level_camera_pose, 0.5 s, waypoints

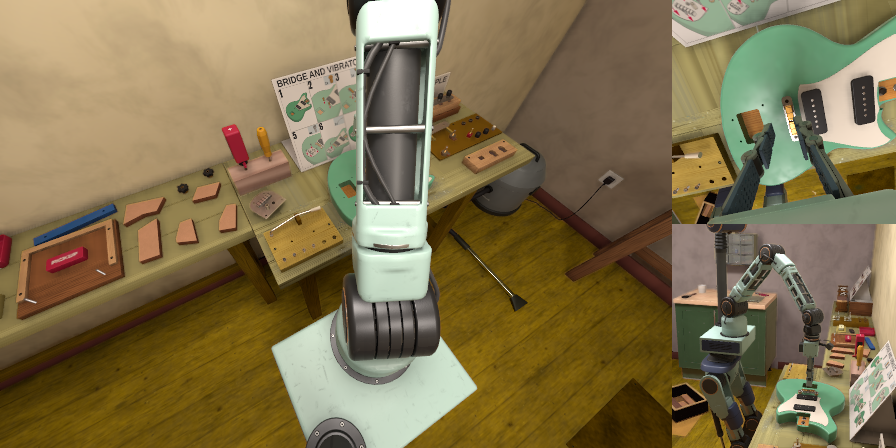R 98 581 597, -1 100 1, 87 0 50, 34. Base. Camera 669, 0 83 55, 100 0 0
R525645399499600501587500550034 B500500500

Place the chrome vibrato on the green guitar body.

R488644392500600500575500567057
